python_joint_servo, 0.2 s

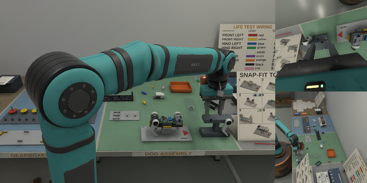R joints 35 -2 104 -3 74 -52, 534 -349 142, 4 -8 -100, -29 95 -9, 41. Camera -208 -238 616, 84 24 -48, 27 -96 0
arm.servo_j([0.619, -0.038, 1.816, -0.046, 1.285, -0.905])
arm.gripper.move(0.041)

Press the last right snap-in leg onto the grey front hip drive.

arm.servo_j([0.666, 0.033, 1.742, -0.070, 1.270, -0.946])
